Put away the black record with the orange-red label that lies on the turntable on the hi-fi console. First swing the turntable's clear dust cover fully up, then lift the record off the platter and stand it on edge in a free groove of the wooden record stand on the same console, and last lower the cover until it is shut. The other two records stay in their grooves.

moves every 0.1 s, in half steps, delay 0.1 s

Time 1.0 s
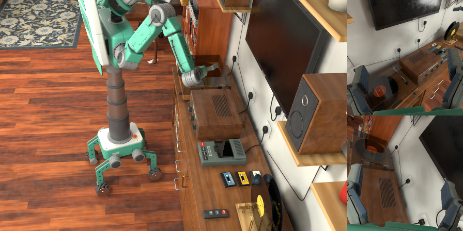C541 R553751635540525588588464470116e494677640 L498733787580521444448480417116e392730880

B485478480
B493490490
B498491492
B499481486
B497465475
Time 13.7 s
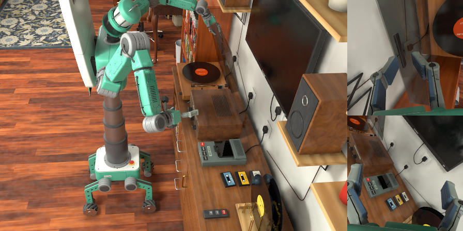C541 R526750546564526573576463446116e468677563 L587775793558581506419559493025e474722801

L396524497500500476500
L415560500501502478500
L434586506501502482500
L443596508500500484500
L443596508500500484500e453580539
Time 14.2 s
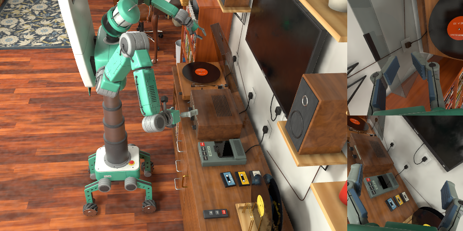C541 R526750546564526572576463446116e468677563 L565788793574567507433574494025e450726818

L441596509501500482500
L441594509501500482500
L441592509501500482500
L441592509501502482500
L441592511503502481500
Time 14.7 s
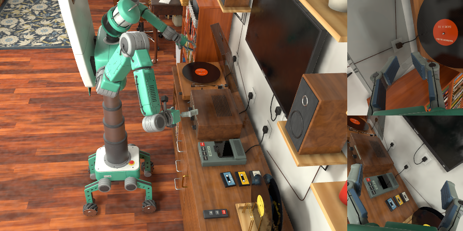C541 R526750547564526572576463446116e468677563 L550814796583555508445583494025e437747826

L439590511503500481500
L439588509503500479500
L438590507501500480500
R498498498 L441592509501500482500
L444594506501500482500
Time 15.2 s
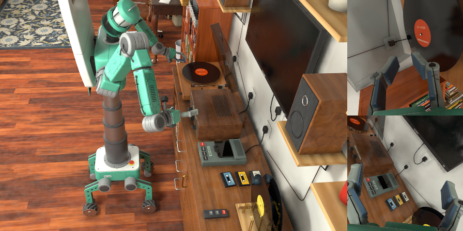C541 R526750547564526572576463446116e468677563 L534839799591540509460592496025e431759828

L452596505502502484500
L458590502500502486500
L466580503501500490500
L476556502501500494500
L490524499
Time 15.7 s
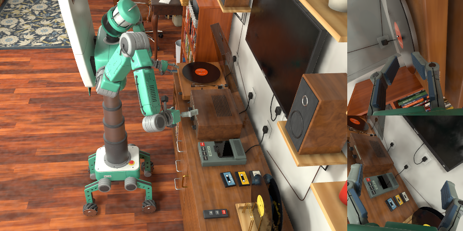C541 R526750547564526572576463446116e468677563 L523863800596528508472596497025e442771824

hold
hold
hold
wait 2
L500496500
hold
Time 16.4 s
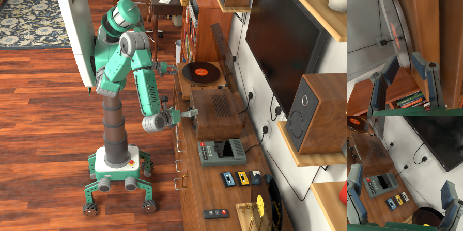C541 R526750547564526572576463446116e468677563 L523864800596528508472596498025e444774823

hold
hold
L510500501
L524504500
L537508503e523516489
L541510502
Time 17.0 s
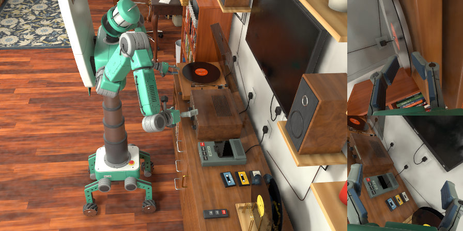C541 R526750547564526572576463446116e468677563 L526865801596528508472596498025e446774822

L535506503
L531498502
L523496503
L516496502
L508496499
